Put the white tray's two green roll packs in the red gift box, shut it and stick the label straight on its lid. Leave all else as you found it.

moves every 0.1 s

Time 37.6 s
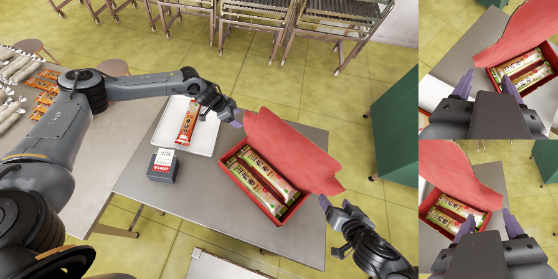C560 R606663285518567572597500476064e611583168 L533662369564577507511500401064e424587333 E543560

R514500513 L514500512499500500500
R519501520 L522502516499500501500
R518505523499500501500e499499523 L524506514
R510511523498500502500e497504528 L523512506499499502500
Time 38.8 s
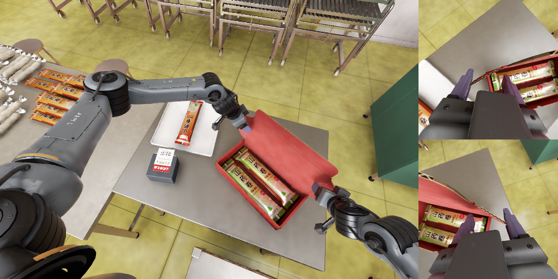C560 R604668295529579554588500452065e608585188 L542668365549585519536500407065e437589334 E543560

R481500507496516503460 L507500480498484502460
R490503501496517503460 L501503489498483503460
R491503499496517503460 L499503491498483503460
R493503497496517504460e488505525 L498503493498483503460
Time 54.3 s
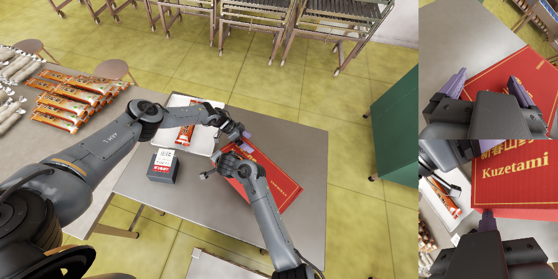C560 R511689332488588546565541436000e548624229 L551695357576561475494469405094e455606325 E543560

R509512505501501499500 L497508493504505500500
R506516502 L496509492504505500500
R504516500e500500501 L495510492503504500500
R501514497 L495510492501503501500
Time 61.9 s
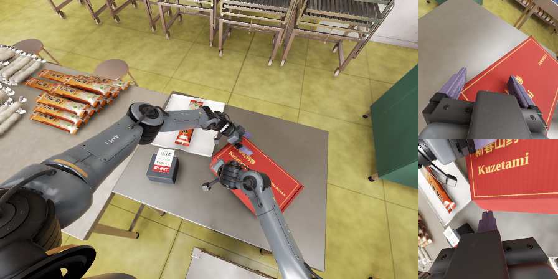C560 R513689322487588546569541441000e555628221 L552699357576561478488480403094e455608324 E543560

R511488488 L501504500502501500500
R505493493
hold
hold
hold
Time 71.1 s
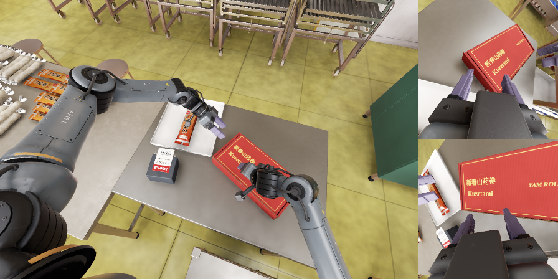C560 R542676313493587549579535449074e575625210 L515679363566568468488467406059e427585334 E543560

R548493476502494492500e531491470 L443502496492505510500
R549492476502494492500e528491469 L443501496492505509500
R548493475502495493500e526491466 L442501497492506509500
R547492476503495493500 L442501497492506510500
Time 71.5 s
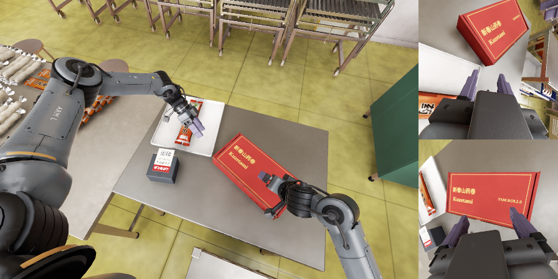C560 R563672303499586551586527457094e588621196 L490680361554572455487455412045e421580334 E543560

R548492476503495492500 L443501497493505510500e500497502
R548492476502495492500 L442501497493505509500e504504501
R548492475502495492500 L442501496492506509500e513505502
R548492476503495492500 L446500497492506509500e519504502
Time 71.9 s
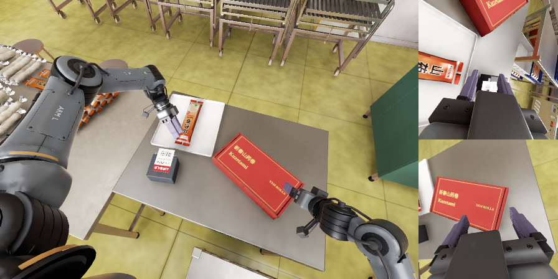C560 R585669292505583555592517465094e596616180 L464680359540572444488443418045e422580334 E543560

R548493476503495492500 L452500497493505509500e519504502
R548492476503495492500 L463499498495504507500e515504500
R547491476503495493500 L476499500497503504500e512506499
R545492477502495493500 L488500500e509507500
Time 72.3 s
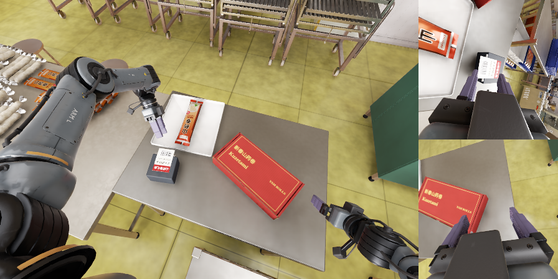C560 R605665281510580559596508473094e601610165 L448679358530571436489436424045e428581335 E543560

R542493479502495493500 L496501500499501501500e507505500
R531494485502497495500 L499501500e503501500
R520497490501498497500 Le501500500
R509499496501499498500
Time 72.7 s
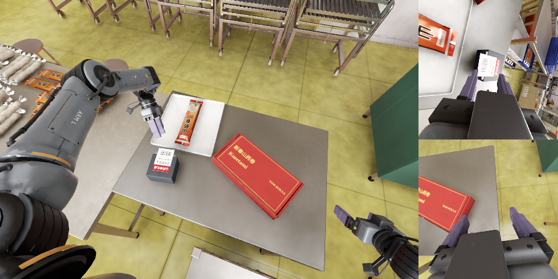C560 R620663274513578562598501479094e603605157 L447680358529571435489435425045e429583335 E543560

R503499499
R501500499
hold
hold
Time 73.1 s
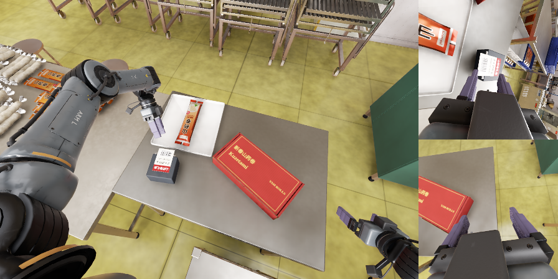C560 R621663274513577562598500479094e603605156 L447680358529571435489435424045e429583335 E543560

hold
hold
hold
R500499501
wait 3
L501506496
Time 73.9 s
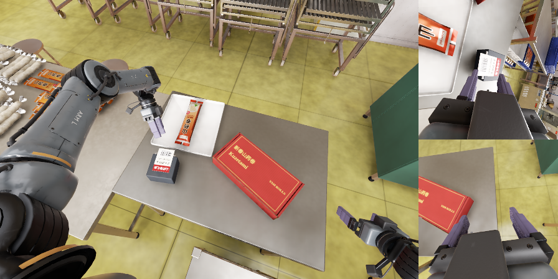C560 R621662274513577562598500479094e603605156 L447680358529571435489435424045e429583335 E543560

L502514493
L502520490
R500500500 L503523488
L503524488
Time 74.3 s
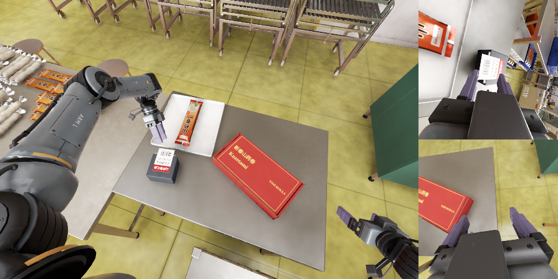C560 R621662274513577562598500479094e603605156 L448688354529570435489435425045e428587334 E543560

L503522488
L503517489
L503513491
L503510491
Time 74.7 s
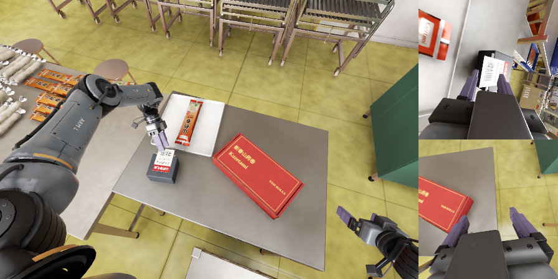C560 R620662274513577562598500479094e603605156 L449696350529571435489435425045e427592333 E543560

L503508490
L502502492
L500496494500500500460
L500492496500500500460
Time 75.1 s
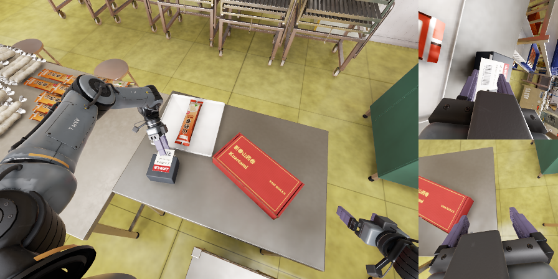C560 R621662274513577562598500479094e603605156 L450697346529571435489435425045e423591332 E543560

L500491498500500500460
L500495499
L500499499500500500470
L500500500
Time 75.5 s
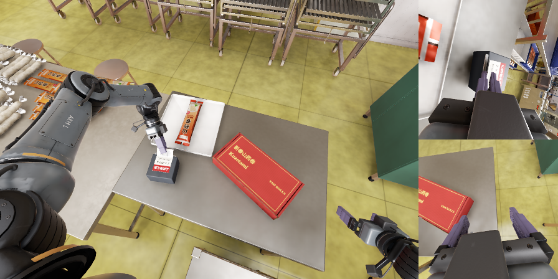C560 R621662274513577562598500479094e603605156 L450695345529571435489435424001e421589332 E543560

hold
hold
hold
hold
hold
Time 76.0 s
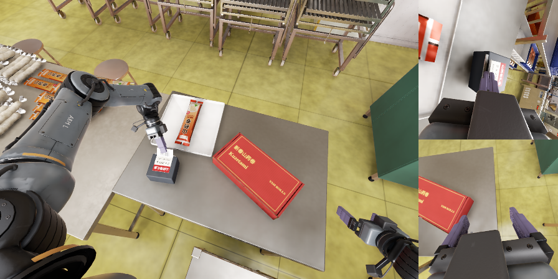C560 R621662274513577562598500479094e603605156 L450694345529571435489435424000e421589332 E543560

L500491497
L499483495
L499477492
L499474493
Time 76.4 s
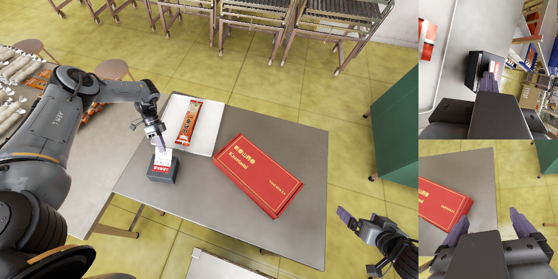C560 R621662274513577562598500479094e603605156 L450688343529571435489435424000e416584332 E543560

L499465496
L501458497500499500500
L510461496499494499500
L520470494499489498500
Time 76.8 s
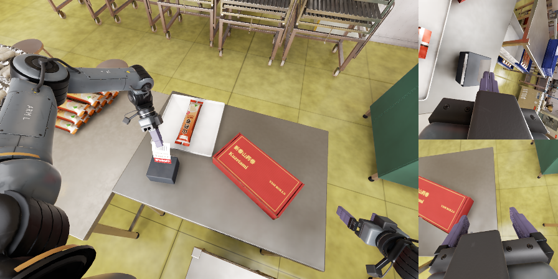C560 R620662274513577562598500479094e603605156 L451672342532571437492436424000e404575330 E543560

L527484492498485498500
L530495493498482498500
L531501494499481498500
L532502494499481497500
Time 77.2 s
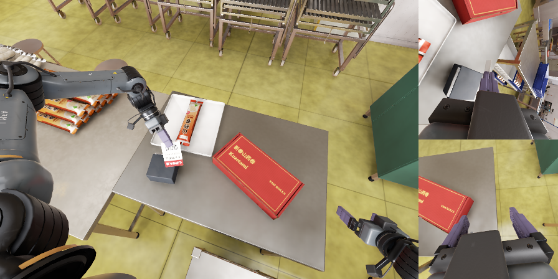C560 R621662274513577562598500479094e603605156 L462668339546569444507435425000e392575324 E543560

L532502495499480497500
L532502495499480497500
L531502495499480497500
L531502495499480497500
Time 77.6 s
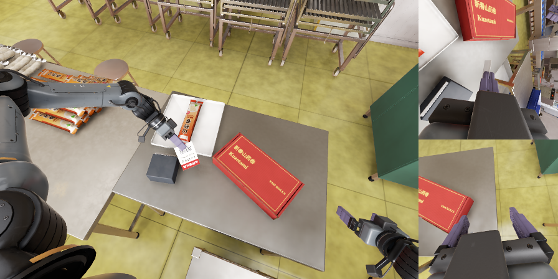C560 R620662274513577562598500479094e603605156 L476668337563566459526433430000e386576320 E543560

L531502495499481497500
L531503495499481497500
L531503495499480498500
L530502495499480498500
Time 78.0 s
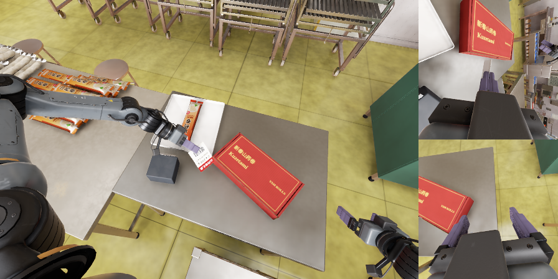C560 R620662274513577562598500479094e603605156 L491669334575563481544430443000e385577319 E543560

L529502496499481497500
L529503496499481497500
L529503495499481498500e515508509
L529502495499481498500
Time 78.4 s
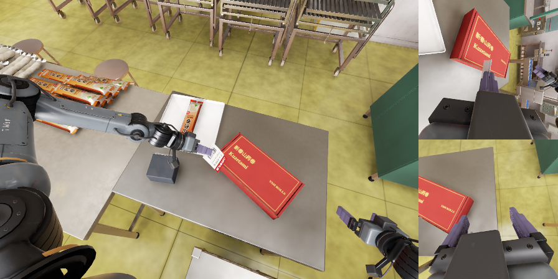C560 R620662274513577562598500479094e603605156 L503670333580560500554428457000e390581321 E543560

L529501496499481497500
L528503495499481498500
L528502495499481498500
L528501495499481498500
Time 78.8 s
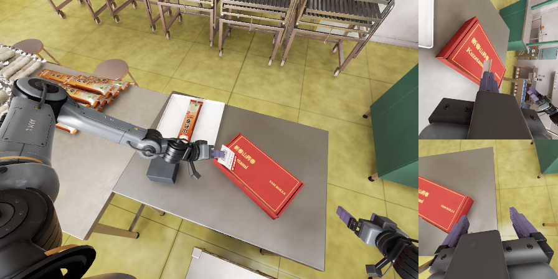C560 R620663274513577562598500479094e603605156 L517671330578558524562425478000e400588326 E543560

L527502496499480498500
L527502496499480498500e538523507
L527502496500481498500
L527501496500481498500
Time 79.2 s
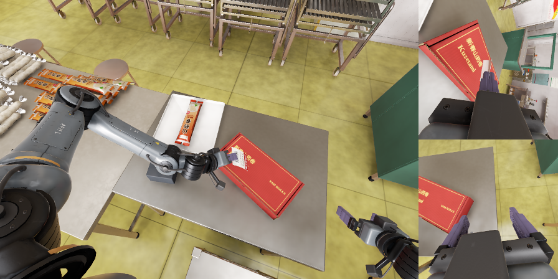C560 R620662274513577562598500479094e603605156 L529671329570556545563423498000e415598328 E543560

L526502495499481498500
L526502495499481497500
L526502495499481498500e550521493
L526502494499481498500e553517491
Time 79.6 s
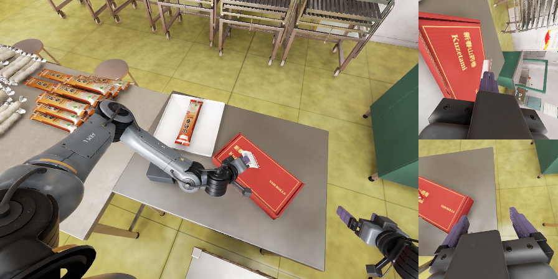C560 R620662274513577562598500479094e603605156 L541672326556555562559421517000e435609326 E543560

L526501495500481498500
L525502494499481498500
L524501494499482498500
L522501494499483498500
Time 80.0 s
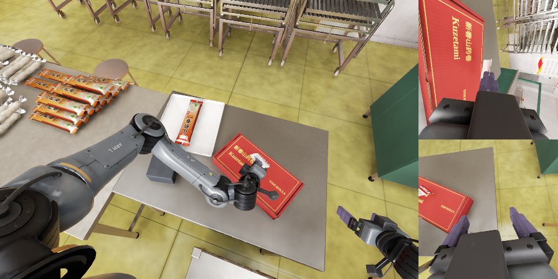C560 R621662274513577562598500479094e603605156 L550673324540554574550420532000e457615319 E543560

L517501496500487499500
L510501497500492499500
L504500499
L502500500500499500500
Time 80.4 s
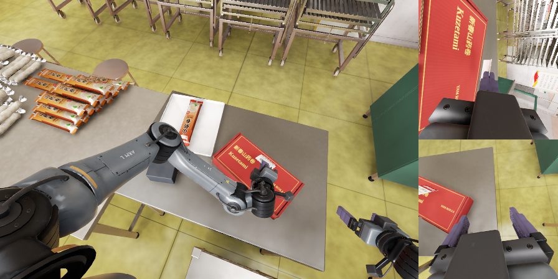C560 R621662274513577562598500479094e603605156 L557673322528554579542419540000e466617314 E543560

hold
hold
hold
hold
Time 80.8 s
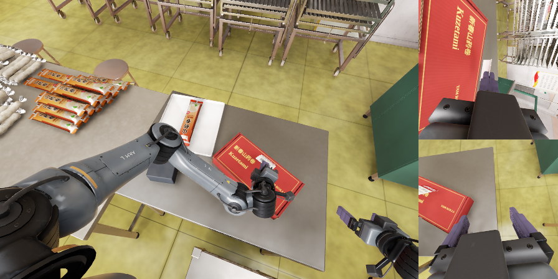C560 R620662274513577562598500479094e603605156 L557673322528554579542419541000e467618314 E543560

L499508499
L498517498
L496525496
L494530494
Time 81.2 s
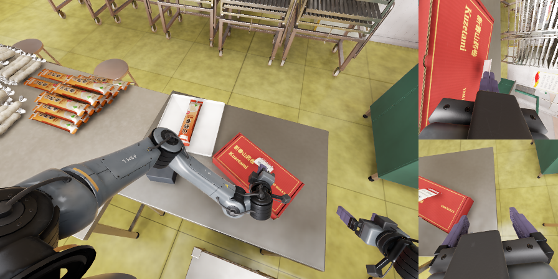C560 R621662274513577562598500479094e603605156 L556682321528554579542419540000e467620312 E543560

L493529492
L492525492
L493520493
L494516495500500500513e499510490
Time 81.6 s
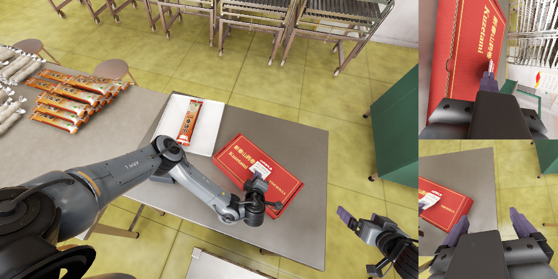C560 R620662274513577562598500479094e603605156 L553692318528554579542419540000e467625308 E543560

L496513496
L497511497
L499506499
hold
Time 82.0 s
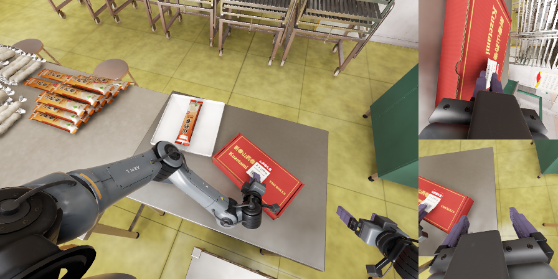C560 R620662274513577562598500479094e603605156 L552696317528554580542419540013e467628305 E543560

hold
L500500500
hold
hold
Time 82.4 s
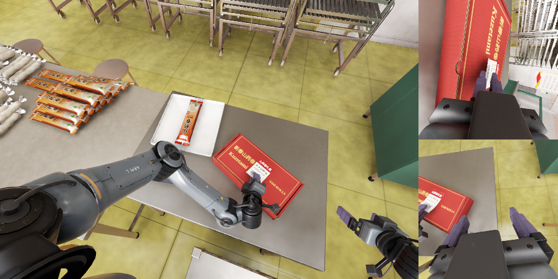C560 R620662274513577562598500479094e603605156 L552696317528554579542419540013e467628305 E543560

L494500494
L488500489499500500487
L487499488499500501500
L492495492498500503500
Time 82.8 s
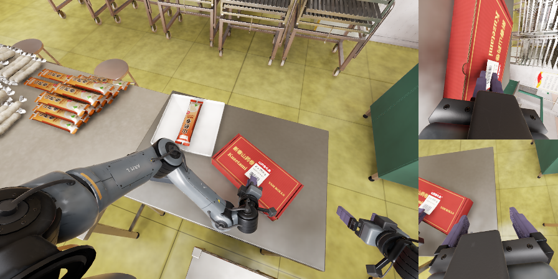C560 R620662274513577562598500479094e603605156 L548696314528555579543419541013e467626306 E543560

L503490501495499505500
L512487512494499506500
L519492519495500505500
L524498524497501504500
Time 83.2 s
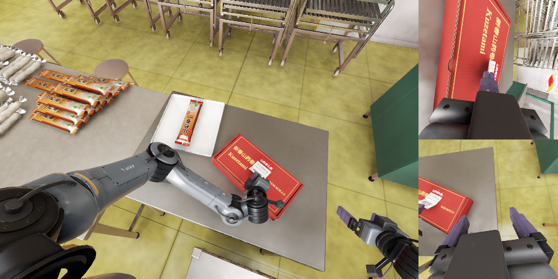C560 R620662274513577562598500479094e603605156 L552691317522562575548426547000e463629305 E543560

L527503526
L528507527499500500500
L523510521
L516511514
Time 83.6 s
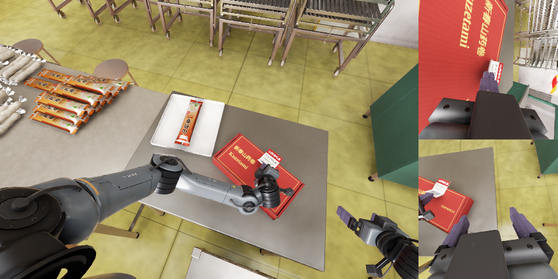C560 R621662274513577562598500479094e603605156 L564694329522564574549428549000e467634297 E543560

L508513507
L500517502
L498514499
L498508499
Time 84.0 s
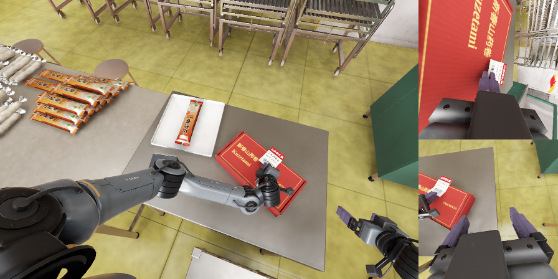C560 R620662274513577562598500479094e603605156 L565697330523563574548427548003e470635294 E543560

R500500500 L499499500
L497493498
L490493491
L482498484
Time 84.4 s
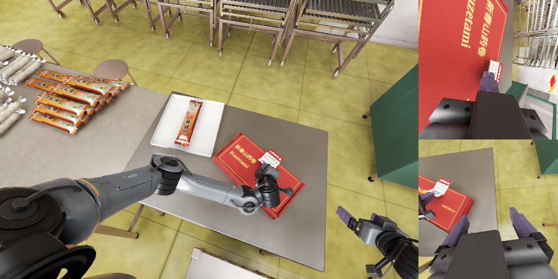C560 R621662274513577562598500479094e603605156 L563694328522564574549427548000e468634296 E543560

L482505483
L487509487
L492514492
L495516495
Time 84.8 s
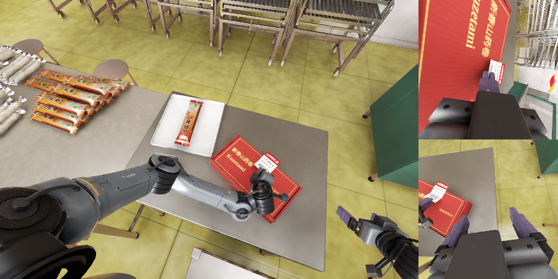C560 R621662274513577562598500479094e603605156 L559697324523563574548427548003e465635297 E543560

L497512498
L499506499
L499500499e499498504
L497494497
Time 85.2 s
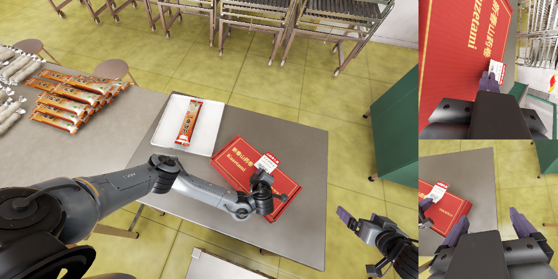C560 R621662274513577562598500479094e603605156 L559696324522563574548427548002e465634297 E543560

L490493490
L483498483
L482505483
L486510487
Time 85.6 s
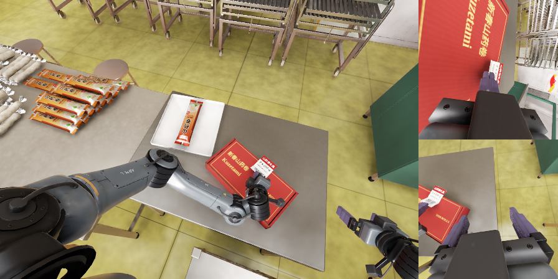C560 R620662274513577562598500479094e603605156 L553695319523563574548427548001e463633301 E543560

L491514492
L495515495
L497512497
L498506498
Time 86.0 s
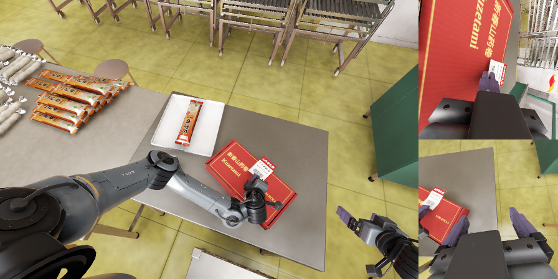C560 R621662274513577562598500479094e603605156 L552698318523563574548426548003e463633300 E543560

L498499498
L498488497499500502540
L496475491499500502540
L494466485499500501540
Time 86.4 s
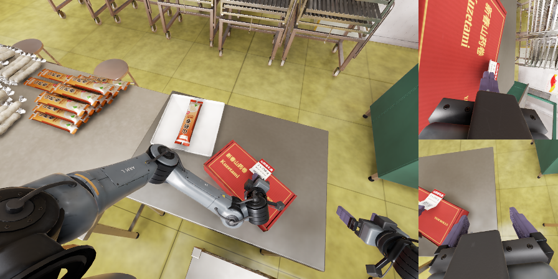C560 R620662274513577562598500479094e603605156 L551690315522564574549428548001e463630304 E543560

L494459483499500500540
L494458483500500501540
L494467486500500501540
L496478490500500500540
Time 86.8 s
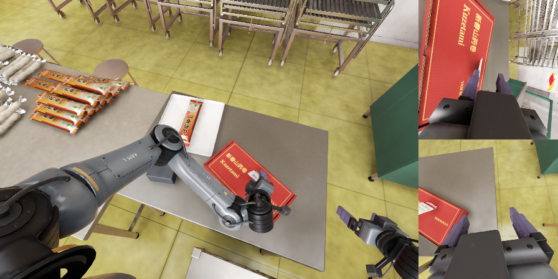C560 R621662274513577562598500479094e603605156 L549674309522564573550428548043e468618313 E543560

L497489494500499500540
L499496498500499500540
L500500500500500500530
hold
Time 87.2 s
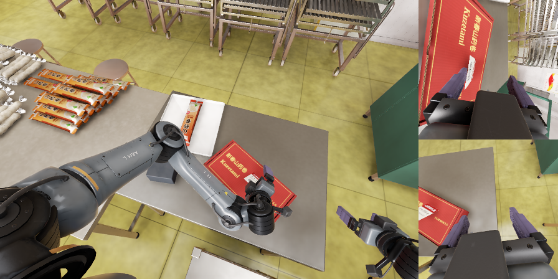C560 R620662274513577562598500479094e603605156 L549672308522564573549428548093e469616314 E543560

hold
hold
hold
hold
L497506497
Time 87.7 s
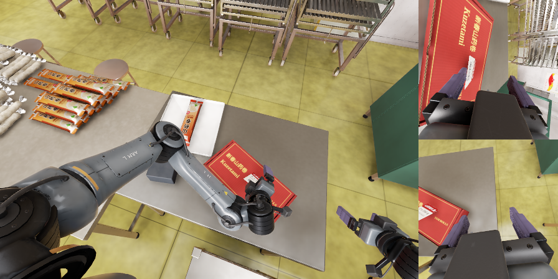C560 R620662274513577562598500479094e603605156 L548672308522564573549428548094e469616314 E543560

L494512494
L492516493
L492518493
L493518494
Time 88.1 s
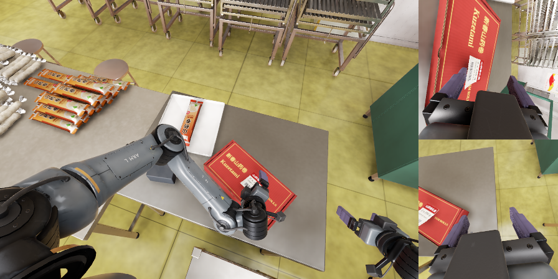C560 R620662274513577562598500479094e603605156 L546678305522564574549428548094e469618313 E543560

L494518494
L496517496
L497515496
L495511495
